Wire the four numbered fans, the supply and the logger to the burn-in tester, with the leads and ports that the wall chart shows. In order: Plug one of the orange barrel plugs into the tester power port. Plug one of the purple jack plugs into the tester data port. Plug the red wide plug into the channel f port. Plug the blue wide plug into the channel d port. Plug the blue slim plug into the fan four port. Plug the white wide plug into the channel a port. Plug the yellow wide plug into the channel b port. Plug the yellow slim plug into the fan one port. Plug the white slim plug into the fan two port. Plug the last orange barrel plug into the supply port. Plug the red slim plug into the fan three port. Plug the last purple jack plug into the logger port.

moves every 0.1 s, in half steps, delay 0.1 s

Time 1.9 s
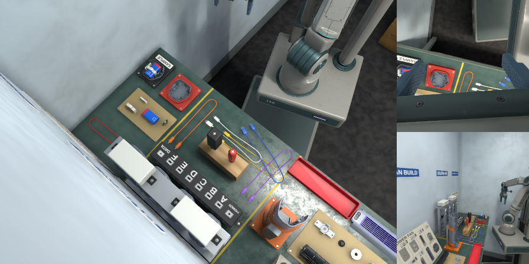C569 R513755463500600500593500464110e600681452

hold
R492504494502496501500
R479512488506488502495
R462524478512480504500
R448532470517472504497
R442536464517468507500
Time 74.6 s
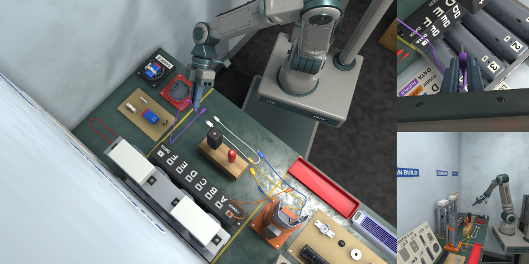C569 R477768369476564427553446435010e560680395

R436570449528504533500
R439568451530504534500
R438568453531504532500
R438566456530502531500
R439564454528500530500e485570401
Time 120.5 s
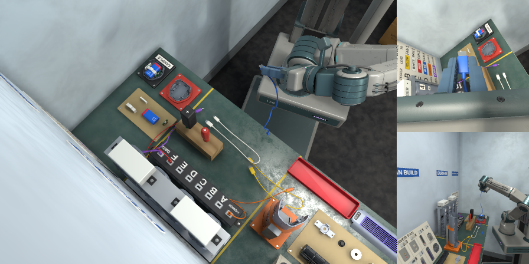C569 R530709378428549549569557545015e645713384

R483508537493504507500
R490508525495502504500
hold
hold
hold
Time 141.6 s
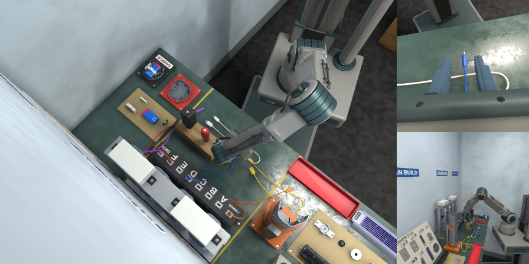C569 R528816360545579541569499427032e561707352

R430442433476494520500
R417452426471492524500
R407456431469492527500
R399458442467494526500
R392462455467496526500
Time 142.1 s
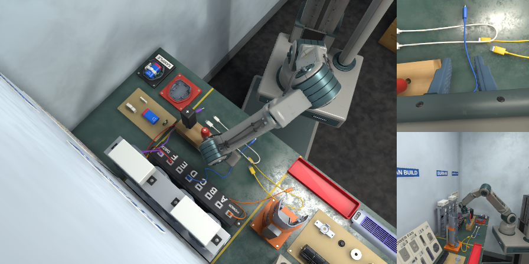C569 R506804343525595521573496432032e560700359

R383466471469498527500e472488522
R381468484470500528500e470490521
R379468497472500529500e467490526
R377468508472500529500e461488531
R379474515475500529500e459492530
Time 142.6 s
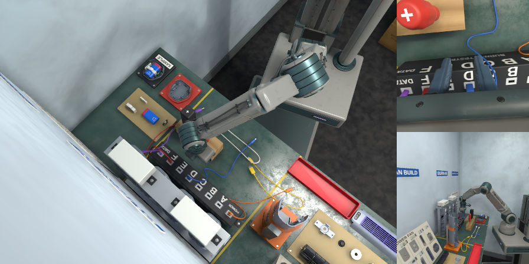C569 R476796341501600497575497434032e552697366

R382482514476500527500e457498526
R403506509481500523500
R433538501488500516500
R465560494494500508500
R483560490
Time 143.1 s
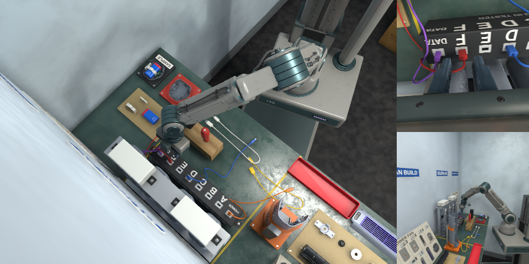C569 R458800342488598486575500434032e541700368

R492542494
hold
hold
hold
hold
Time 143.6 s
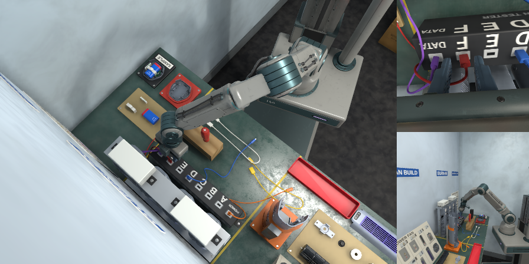C569 R457806341487598485575500434032e539703366

R497510498499500502500
R496520495
R495526494497502500500
R496524492
R498522496499500502500
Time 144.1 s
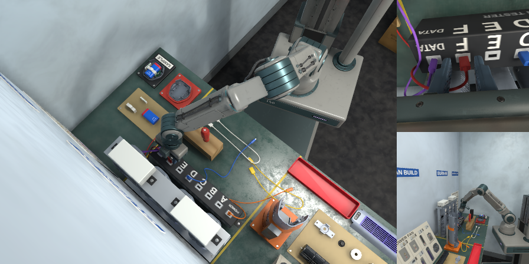C569 R456811340487598484574499433032e537705365

R500518497
R500510500
hold
hold
R500500500498500499468
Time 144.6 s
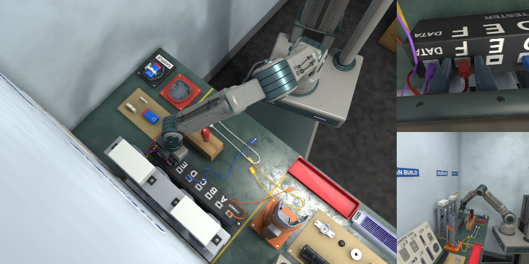C569 R456812340486598484575500433032e536706365

hold
R500500500500500500500
R500500500
hold
hold
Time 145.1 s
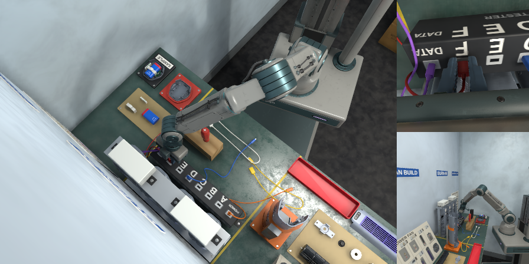C569 R456812340486598484575499433015e536706365

R500508500
R500516500
R500518500
R500514500
R500504500
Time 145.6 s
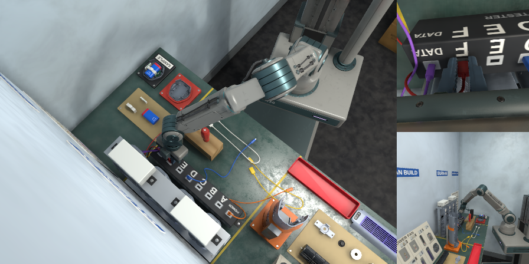C569 R456813340486597483575499433015e536706365

R500494500
R500492500
hold
hold
R502492501499500502511
hold
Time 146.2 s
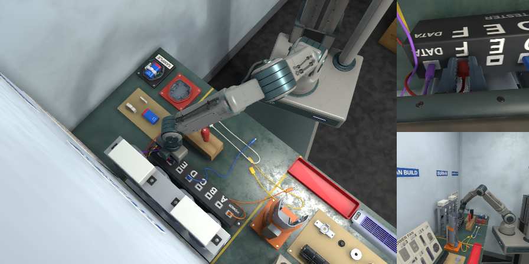C569 R456813340486598484575499433022e536706365

hold
R500502500
R502492501
R504472505e513488502
R509448509e525476510
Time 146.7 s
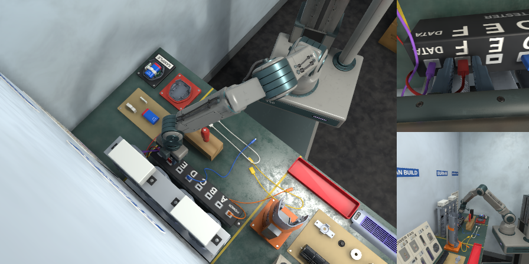C569 R456811340486598484575500433026e538704366

R511430513e532468518
R526430511503500495500
R553448506511500488500
R580482495518500478500
R597514488523500475500
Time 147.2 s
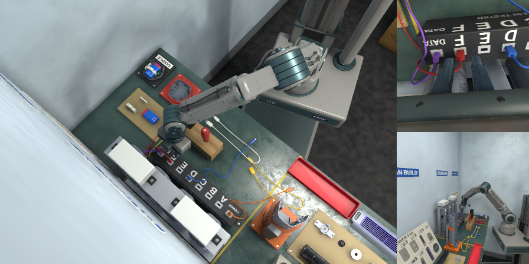C569 R466796342493599489575498434026e547697368

R606536485527500473503
R611544486528500471500
R611542488530500472500e531526456
R609540495530502472500e532528454
R609538502529502474500e532528459
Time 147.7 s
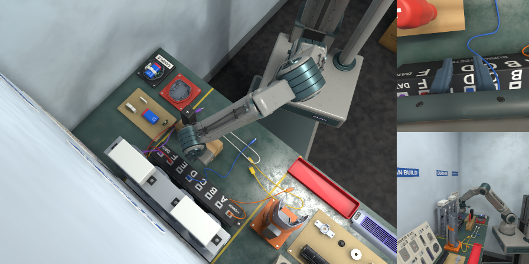C569 R493805339516598513574497433029e555702358

R607538515529504474500
R600538532530504475503
R594536547530508475500
R585534563529510474500
R580532574527512475500
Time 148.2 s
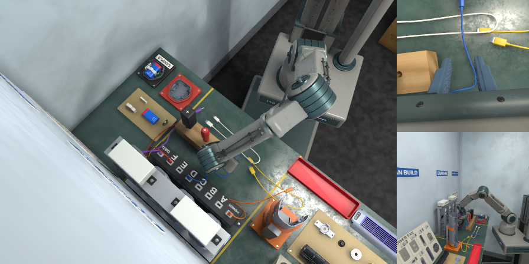C569 R516814346535587533570499429032e560707352

R569538572522510479500
R557548558516506484500e497530476
R540552541510504490500
R525548523
R514534512
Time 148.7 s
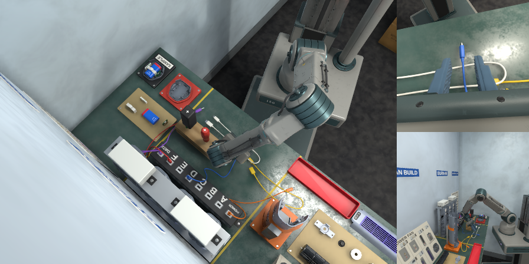C569 R531826361550575543565500424032e558714347

hold
hold
hold
hold
R507510507500498500491
R512522514500498500488
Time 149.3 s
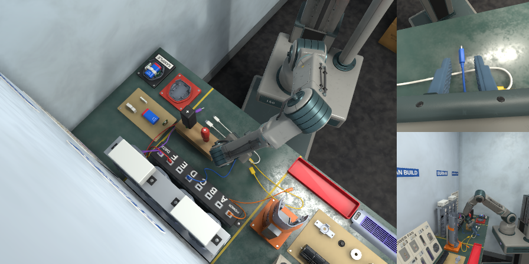C569 R532828362550576543565500424032e558715346

R513528516500498500500
R511526513
R507524507
R505520503
R502512501
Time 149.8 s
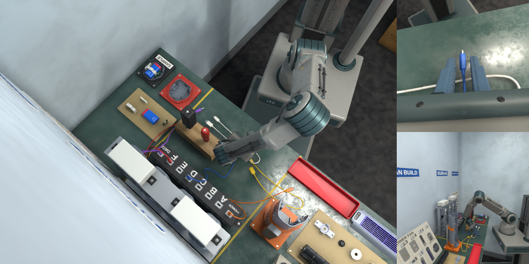C569 R535835365549576543566500425020e557718344

hold
hold
R500502500500500500480
hold
hold
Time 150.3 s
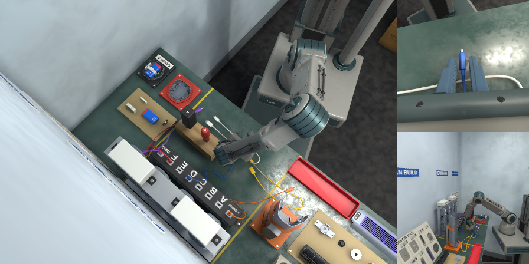C569 R535835365549575543566500425007e557718344

hold
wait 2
R502478501
R500452500499498502500
R496428492495490504500e537446531
R490424483491482509500
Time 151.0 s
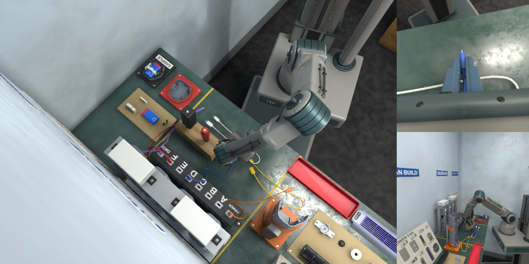C569 R535829365548576543567500426007e561712348

R484432471487474511500
R481442464485468514500
R478448462483466517500
R479450461481466516500
R478452462481466516500
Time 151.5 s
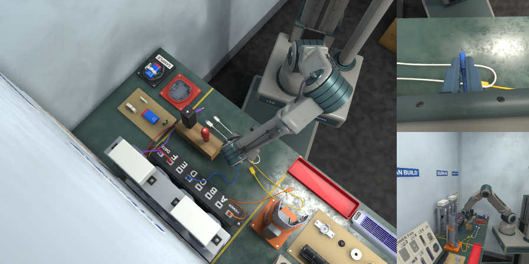C569 R530813357528586542583500444007e571698359

R478452462481466516500
R479452461482466519500
R479450461479468519500
R477450459479468519500
R476450461480468518500
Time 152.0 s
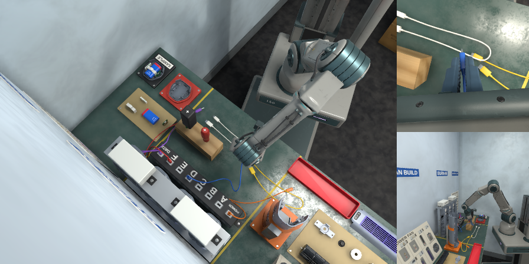C569 R524800346501596530596508473007e578688372

R476452461482468519500e521472547
R476454461479470519500
R476454461478470521500
R474452464478470521500
R473452466479470519500
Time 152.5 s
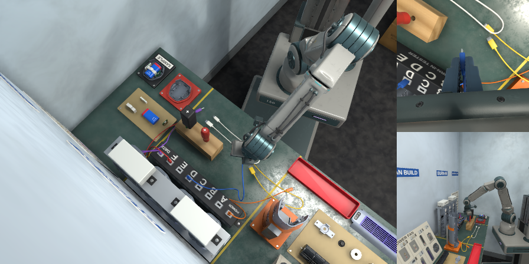C569 R518788336479597509598521496007e581682385

R471454465479470519500
R467456467479470522500
R466458468478472524500
R463458473478472524500
R459460475481472523500
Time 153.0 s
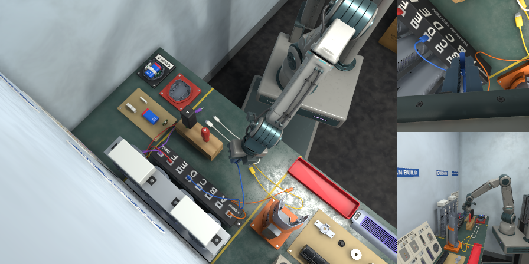C569 R511778328463592487591538514007e579677397

R451464480481472526500
R446468483483472527500
R440470487483472527500
R437470492483474527500
R439476496486476527500
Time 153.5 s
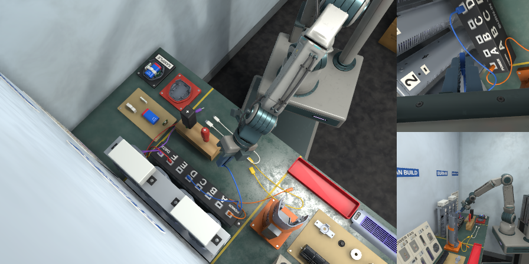C569 R496768324449577461573562528007e576676403

R445480498487478525500
R448486500489480522500
R456488503490484517500
R462490505492488514500
R468492504494488515500
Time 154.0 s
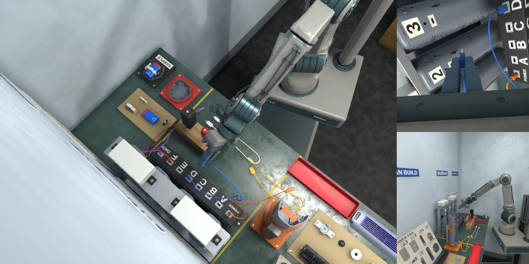C569 R485765324445564447558575532007e569676405

R465494504494486515500
R450498508492480519500
R435500515488472521500
R430506519488466521500
R431512524487464518500
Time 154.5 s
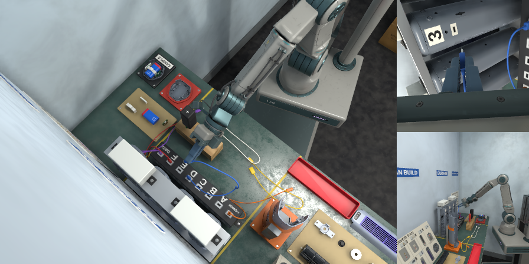C569 R471764326448550431537586534007e559678403

R435516530487464515500
R440518533484464513500
R444518534482462512500e403540488
R450518536481462509500
R453516538480464508500
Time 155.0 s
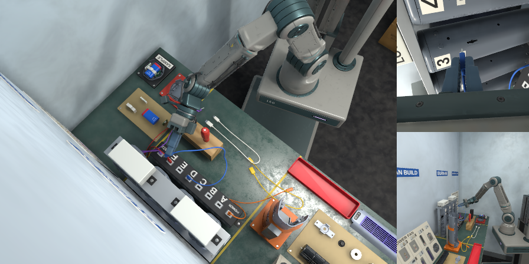C569 R456769334468534411517594530007e537687399

R459514537478464507500
R462514539477464505500
R467512543477466505500
R471512544474468506500
R476510537474468506500
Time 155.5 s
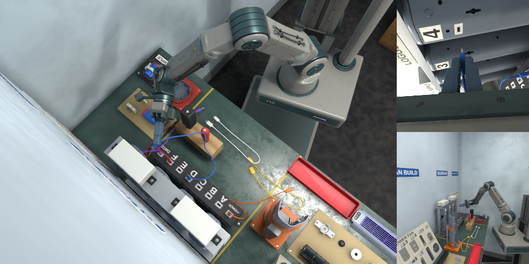C569 R447772345495514401505599513007e514702401

R480510515475472504500
R485506487479476505500
R494502464488486504500
R500500456
R502498470
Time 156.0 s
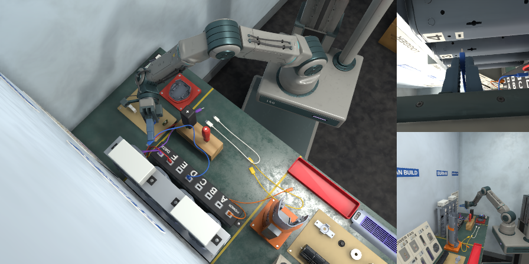C569 R444773342512499401500600499007e503714402

R500500486
R498500499
hold
hold
hold
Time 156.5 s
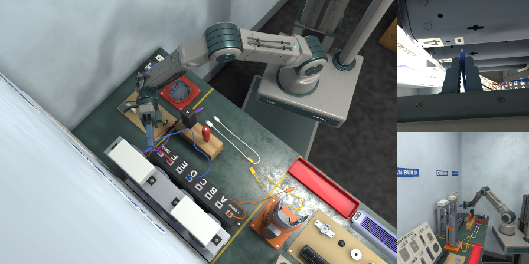C569 R444773340511499401500600499007e504714401

hold
hold
R495496494498502499500
R488494489
R488496486
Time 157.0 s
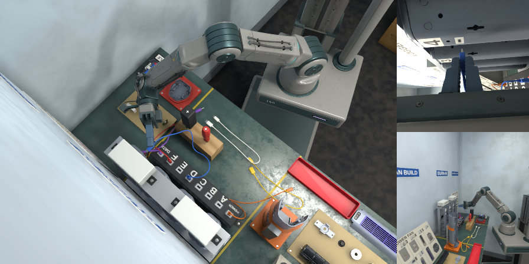C569 R443773340511499401501600499007e503715401

R489500487
R491500489
R491500489
R491500491499502502500
hold
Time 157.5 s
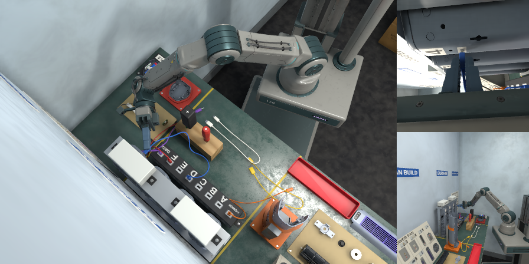C569 R441773337511499401501600499007e502716400

hold
R489498487
R484498481
R484498481
hold
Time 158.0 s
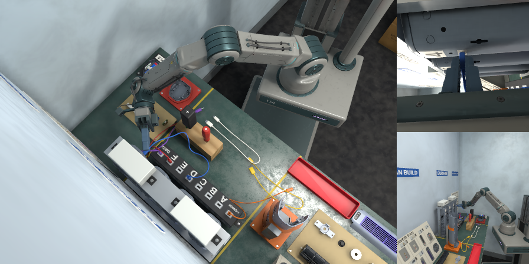C569 R440773337512499401501600499007e502717399

R496498495
R502500501
R502498504
hold
R503498502
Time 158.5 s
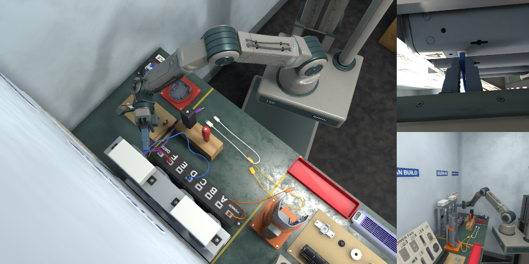C569 R440773337510498400500600498007e503716400

hold
hold
R503498502500498500525
hold
hold
hold
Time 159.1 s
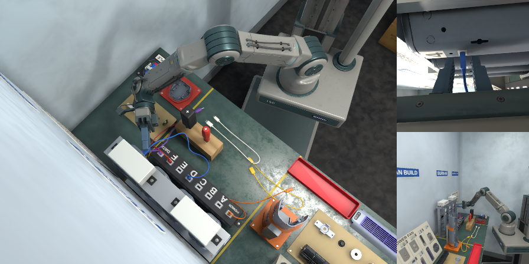C569 R441772337510499401500600499032e503716400

R498502513
R496502537
R493494561
R491480577
R495454573
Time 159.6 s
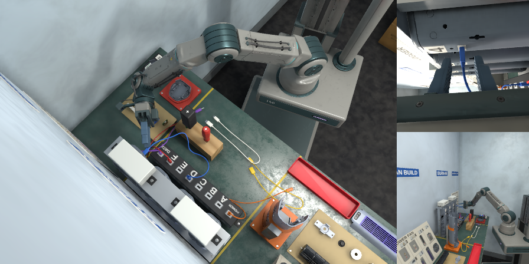C569 R440771347510498401500600498032e502715404

R497424552
R507414522507502500500
R521424498517506500500
R536454477529510501500
R546482466535512503500
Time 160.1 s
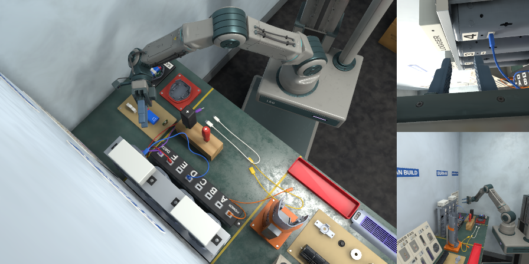C569 R441755353508506400500600506032e514701406

R553502459539514503500
R558508460540516506500
R565508460539516508500
R572510461539518508500
R578514460537518509500
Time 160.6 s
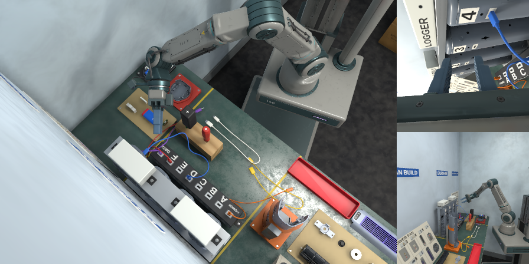C569 R456756343494538408499592538032e538685402

R586518458535520513500
R589526461534522514500
R594536464532524513500
R590548473532524513500
R584560486533526512500
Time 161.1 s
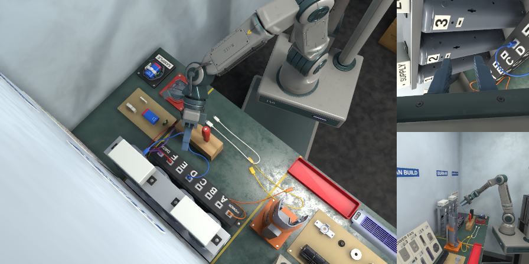C569 R481764333471563428500575566032e562676409

R572572499533526512500
R561578511532526510500
R551584524533524509500
R544588534535524510500
R537590544536524508500
